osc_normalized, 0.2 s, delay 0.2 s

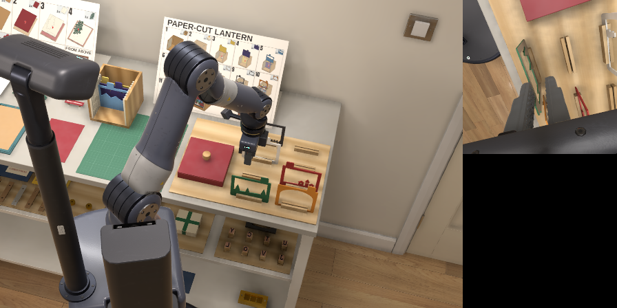R 286 -343 168, 0 1 -100, 91 -40 0, 16. Base. Camera -895 -8 1583, 64 -15 -75, -17 -98 5

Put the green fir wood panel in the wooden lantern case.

[-0.081, -0.068, -0.021, 0.000, 0.000, 0.000, 0.70, 0.000, 0.000, 0.000]
